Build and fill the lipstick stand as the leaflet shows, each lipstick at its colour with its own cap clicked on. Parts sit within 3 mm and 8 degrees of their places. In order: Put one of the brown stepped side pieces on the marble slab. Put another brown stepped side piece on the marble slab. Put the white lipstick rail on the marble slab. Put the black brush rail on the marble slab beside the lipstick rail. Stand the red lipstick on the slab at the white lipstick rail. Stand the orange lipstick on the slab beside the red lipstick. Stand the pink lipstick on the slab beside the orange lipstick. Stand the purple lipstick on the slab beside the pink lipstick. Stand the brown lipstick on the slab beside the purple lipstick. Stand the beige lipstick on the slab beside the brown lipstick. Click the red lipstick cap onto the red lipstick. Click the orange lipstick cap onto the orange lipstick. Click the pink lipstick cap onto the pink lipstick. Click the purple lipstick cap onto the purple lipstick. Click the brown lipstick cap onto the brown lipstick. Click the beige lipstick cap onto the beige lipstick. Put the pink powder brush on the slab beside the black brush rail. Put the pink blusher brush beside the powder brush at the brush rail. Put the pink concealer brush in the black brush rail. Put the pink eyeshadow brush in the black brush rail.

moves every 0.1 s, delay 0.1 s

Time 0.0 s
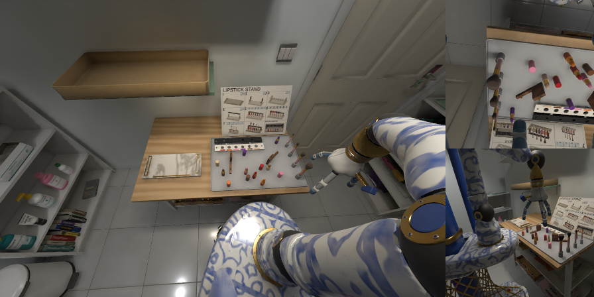C555 R598622303500600499407500535142t500418647i571541647m429541647e550526247 E520555

hold
R500499500t500506500i495497500m505497500
Rt500512500i490494500m510494500
R500499500t500511500i490494500m510494500
Rt500509499i491495499m509495499
Rt500506500i491495500m509495500
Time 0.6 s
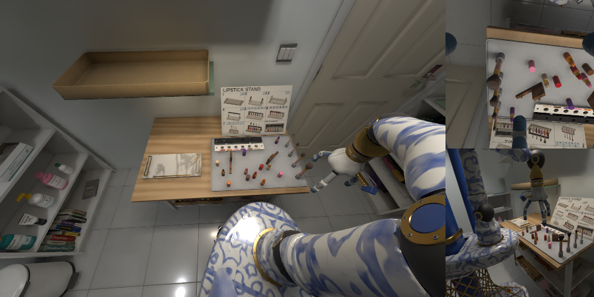C555 R598622303499600499406500535124t500430647i561535647m439535647e550526247 E520555

Rt500505500i490495500m510495500
Rt500506500i490494500m510494500
Rt500507500i490494500m510494500 B500502504
Rt500508500i490494500m510494500 B500508515
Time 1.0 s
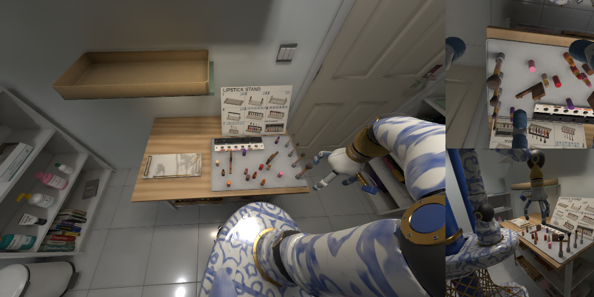C555 R598622303499600499406500535102t500437647i549529647m451529647e550526247 E520555

Rt500508500i490494500m510494500 B499517531
Rt500508500i490494500m510494500 B497525546
Rt500508500i490494500m510494500 B497531558
Rt500509500i489494500m511494500 B496535566
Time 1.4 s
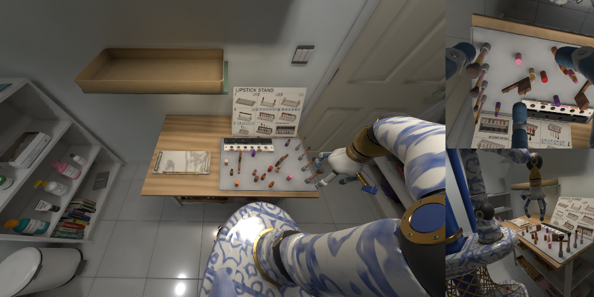C555 R598622303499600499406500535077t500447647i538522647m462522647e548526248 E520556

Rt500510500i489494500m511494500 B496537569
Rt500512500i489494500m511494500 B496536568
Rt500512500i490494500m510494500 B497533561
Rt500512500i495497500m505497500 B497528551
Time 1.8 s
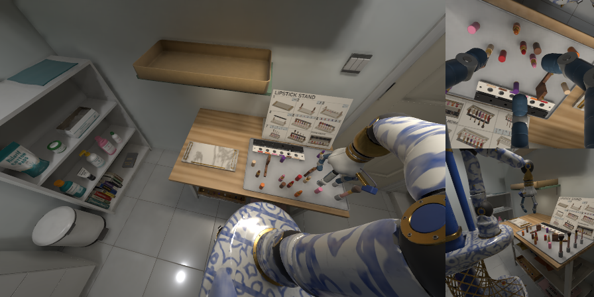C555 R598622303500600499406500535047t500462647i524514647m476514647e550526247 E520555

Rt500513500i496497500m505497500 B498521539
Rt500512500 B499511522
Rt500507497i488493495m512493495
Rt500502500i499500500m501500500
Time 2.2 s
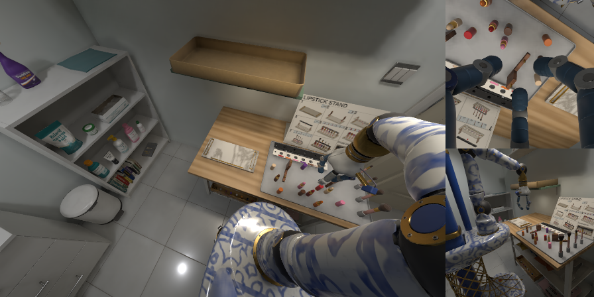C555 R598622303500600499406500535031t500475647i520511647m480511647e550526247 E520555

Rt500501500i501501500
Rm495503502
hold
Rt500501500
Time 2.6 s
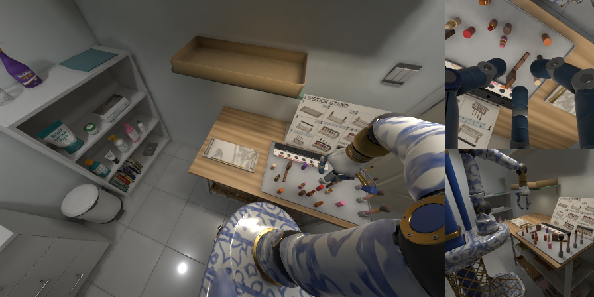C555 R598622303500600499406500535029t500477646i519511646m481511647e550526247 E520555

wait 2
E493500
E471498
E439496
E411494
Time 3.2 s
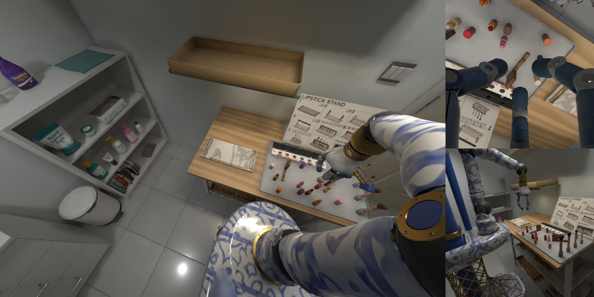C555 R590622312500600499403500526029t500478646i520511646m481512647e548526251 E514555

E399494
E407494
E434496
hold
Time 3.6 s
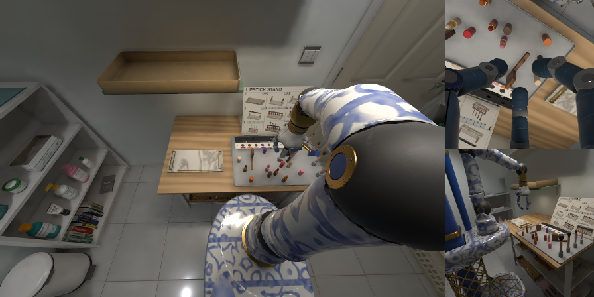C554 R552623338500600499401500486029t500478646i520511646m481512647e537526266 E492554

hold
hold
hold
hold
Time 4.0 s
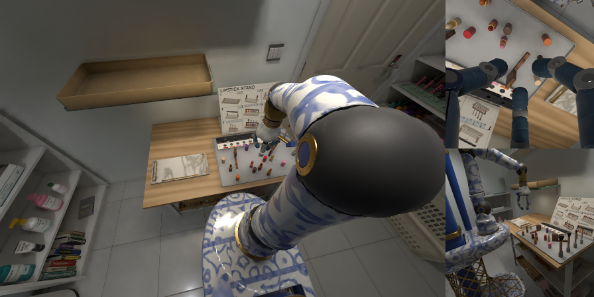C553 R547623341500600499402500481029t500478646i520511646m481512647e535526268 E489554

hold
R496497506500499500500
R492495513500498500500
R485498522500496500500
R480502530500493500500
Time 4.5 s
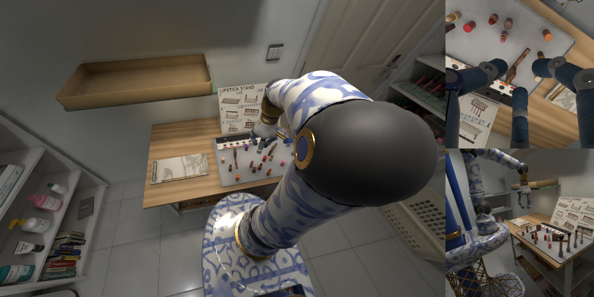C553 R543622346500600499402500478029t500478646i520511646m481512647e536527273 E489554

R477507535500492500500
R476512537501491501500
R476519536501491501500
R478525533501491500500
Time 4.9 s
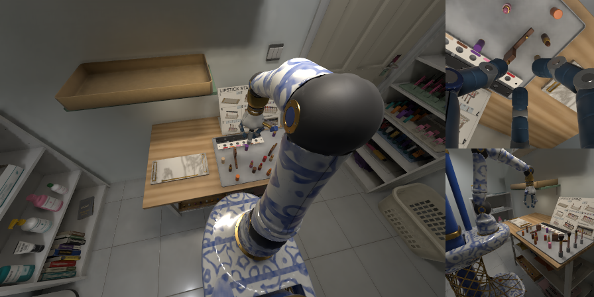C553 R533627362500600498406500466029t500478646i520511646m481511647e537529289 E489554

R481532529501491500500
R484537524502491501500
R488541519502491501500
R491543514501491500500
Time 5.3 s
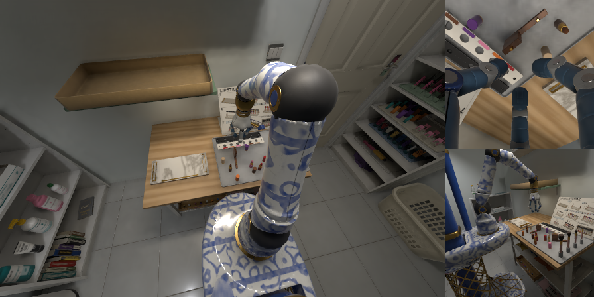C553 R526642372500600499412499453029t500478646i520511646m481511647e537535306 E489554

R495542509501491500500
R497539505502492500500
R499530502502495500500
R499522501501497500500
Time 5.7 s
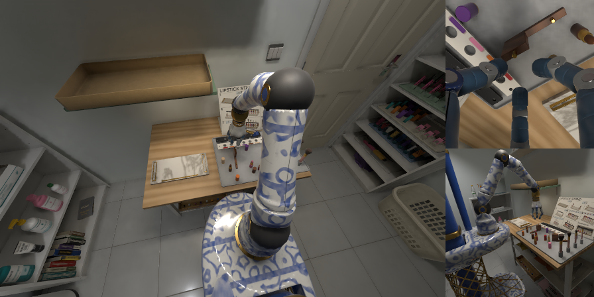C553 R525659375500600500417500444029t500478646i520511646m481511647e537541316 E489554

R500513500
R501506499
hold
R500500500
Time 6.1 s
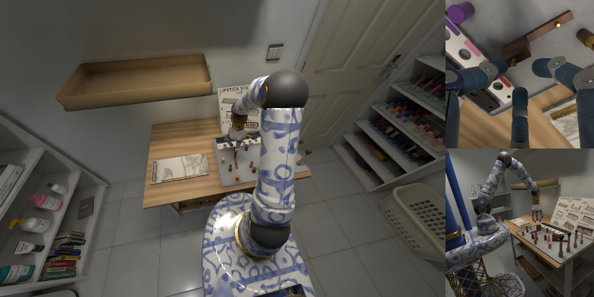C553 R525662375500600500418500443029t500478646i520511646m481511647e537543318 E489554

hold
R500500500
hold
R501502497
R502505494500500501500
R502511495
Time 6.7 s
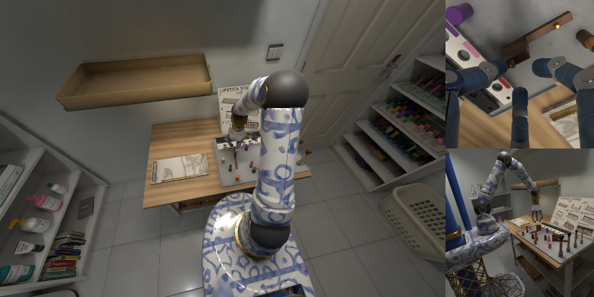C553 R525663374500600500418500443029t500478646i520511646m481511647e537543318 E489554

R501516498
R499517500
R499517500
R500517500
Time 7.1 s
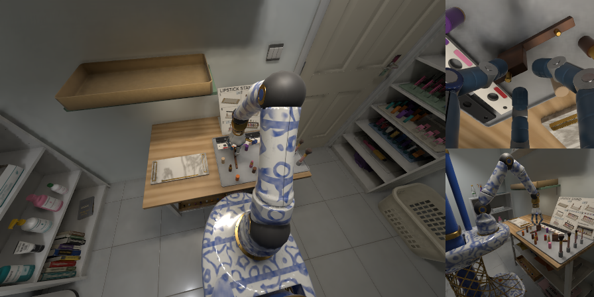C553 R525671373500600500418500443029t500478646i520511646m481511647e537546322 E489554

R501517500
R501512501
R500507500
R499503500
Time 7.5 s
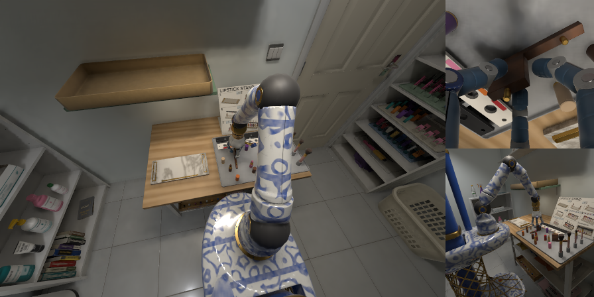C553 R525676374500600500418500443029t500478646i520511646m481511647e537549325 E489554

hold
R500500500
Rt500502500i498499500m503498500
Rt500504500i496498500m505497500
Rt500504500
Rt500504500i496498500m505497500
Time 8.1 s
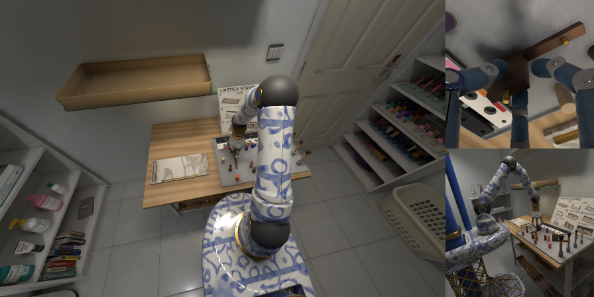C553 R525677374500600500418500443024t500480646i518510646m484510647e537549325 E489554

Rt500504500i496498500m505497500
Rt500504500i496498500m505497500
Rt500504500i496497500m505497499
Rt500499500i496497500m501499499
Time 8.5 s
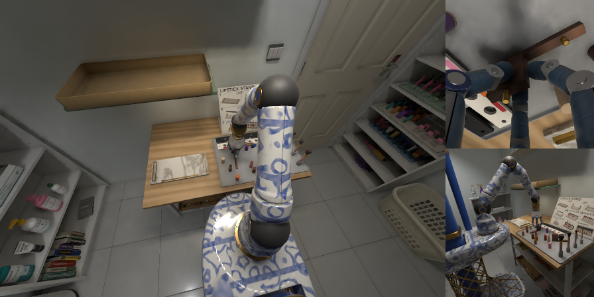C553 R525677374500600500418500443014t500484647i513508647m488507647e537549325 E489554

Rt500502499i497498499m504497498
Rt500506497i493496496m508495495
Rt500507497m509495496
Rm508495496
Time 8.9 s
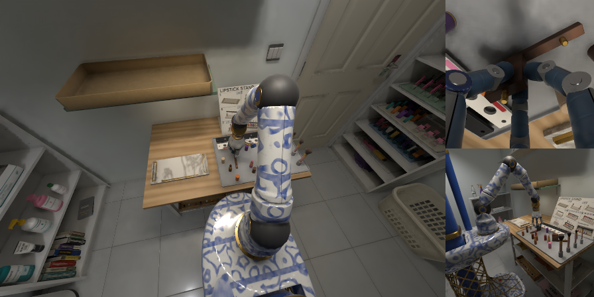C553 R525677374500600500418500443011t500485646i511506646m490506646e537549325 E489554

hold
hold
R500492500
R500483500
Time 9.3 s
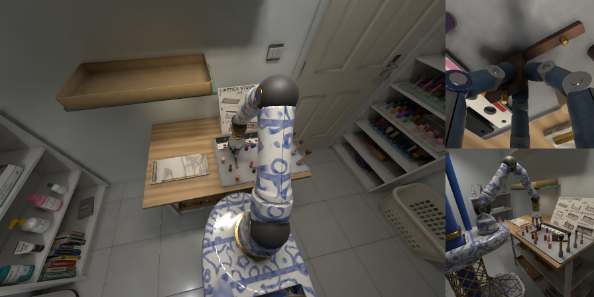C554 R525674373500600500418500443011t500485646i512506646m490506647e537548325 E489554

R499472499
R495464499m506494496
R482462497500499500500
R468467494t500507497i493496496m508493495
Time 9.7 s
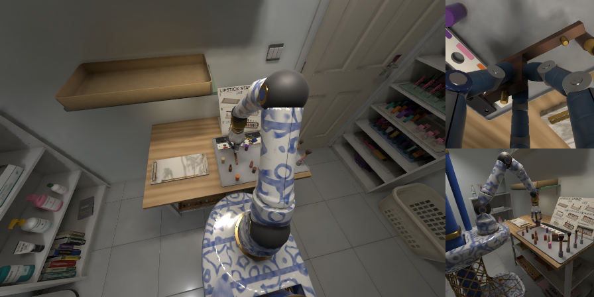C553 R521661373500600501418500442011t500485646i511506646m490506647e536542316 E489554

R457477492499499500500t500508496i492496495m509493494
R450487491499498500500t500509496m510492494
R447495490
R447499490m509492494
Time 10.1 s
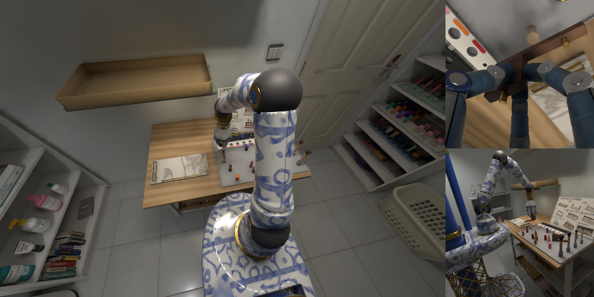C553 R498655369500600500420500441010t500485646i511506645m490506646e528540313 E489554

R448500490500499501500
R448499490500498501500
R448500490
R448500491500498501500
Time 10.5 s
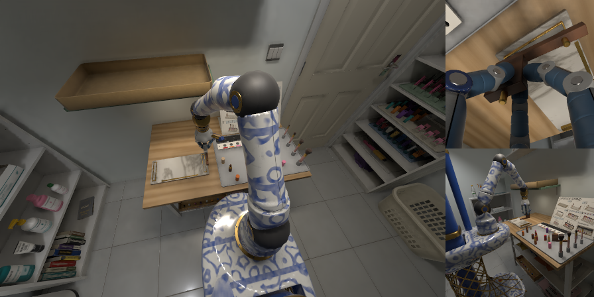C553 R478655366500600500421500439010t500485646i511506645m490506646e518543314 E489554

R448500490
R448499490500499501500
R447500490500499501500e471513501
R447500490500498501500
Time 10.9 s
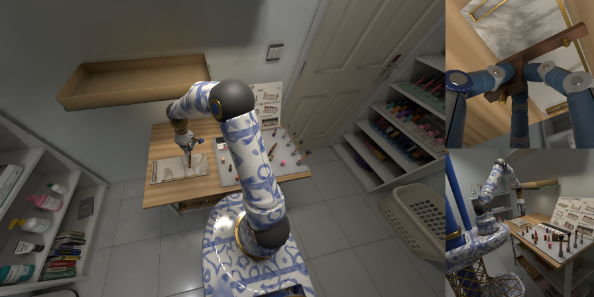C553 R456655362500600500422500438010t500485646i511506645m490506646e507548316 E489554

R448500490
R449500490
R449500490500499501500
R448500490500498501500
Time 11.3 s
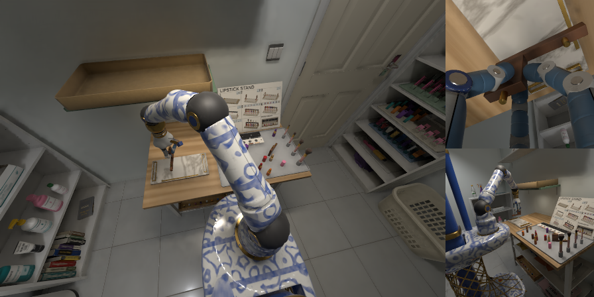C553 R433655358500600500423499436010t500485646i511506645m490506646e494556317 E489554

R449502491
R451507491i493496496m508491494
R461518493501499501500
R472527495
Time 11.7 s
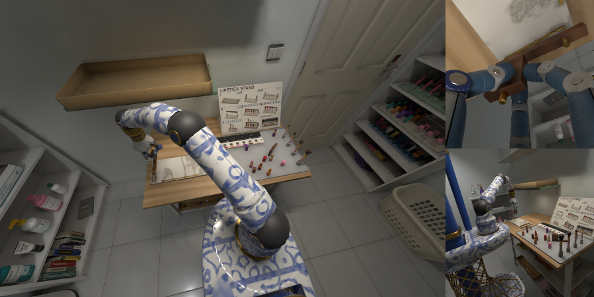C553 R412658354500600500424500435010t500485646i511506645m489506646e480570316 E489554

R486526498
R496520500
R500511501
R500504501
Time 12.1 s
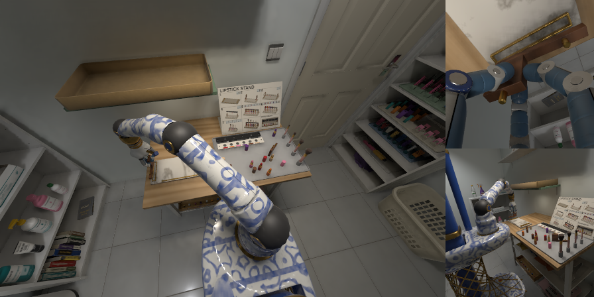C553 R408667354499600500425500434010t500485646i511506645m489506646e476577317 E489554

R501501500
hold
Rt500510495i494496497
R500500500
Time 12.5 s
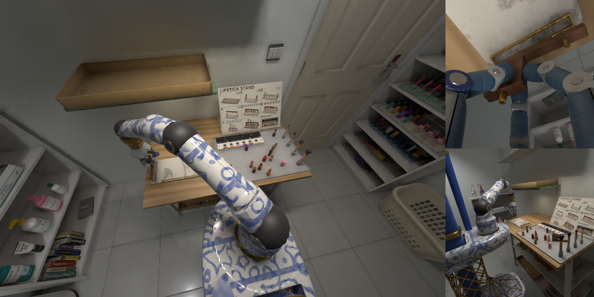C553 R409668354499600500425499434010t500485646i511506645m489506646e477576317 E489554

hold
hold
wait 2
R501500500502499500500
R502500501504499500500
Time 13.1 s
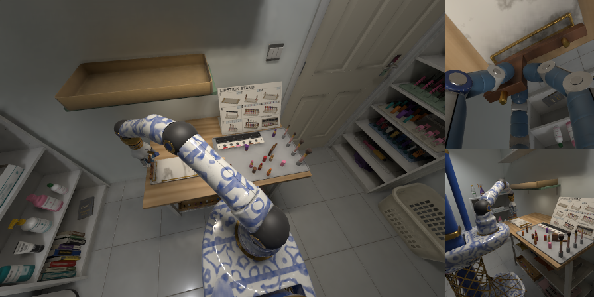C553 R409668354499600501425500434010t500485646i511506645m489506646e477576317 E489554

R502500501505499500500
R502501501
R501503500
R501505500501500500500
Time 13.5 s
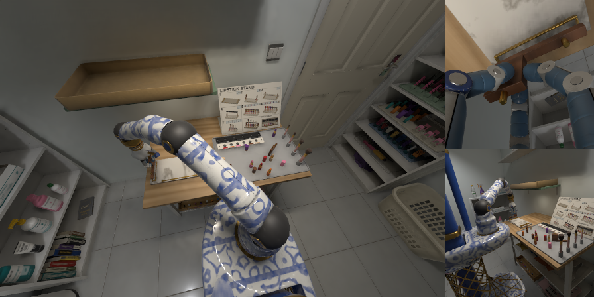C553 R409669354499600506425503433010t500485646i511506645m489506646e477574316 E489554

R500505500
R500505500
R500505500
R500504500
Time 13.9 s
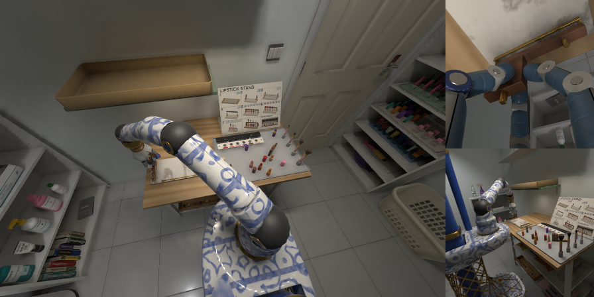C553 R410671354499600507426504433010t500485646i511506645m489506646e476575316 E489554

R499503500
R499502500i495496497m509491494
R499501500
R499502500
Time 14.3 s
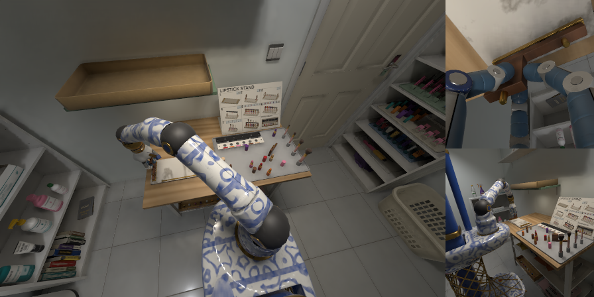C553 R409672354499600507426504433010t500485646i511506645m489506646e476576316 E489554

R500504500
R501505500
R501505499
R500498499
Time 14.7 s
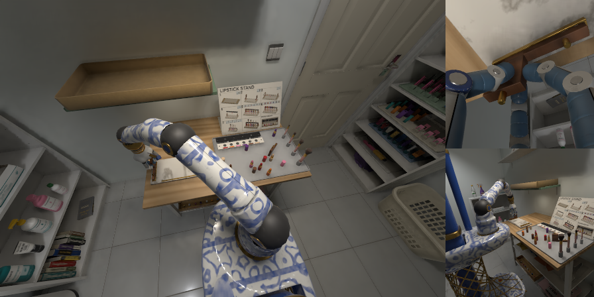C553 R409674354499600507426504433010t500485646i511506645m489505646e475577316 E489554

hold
hold
Rt499510495i496497498
hold
hold
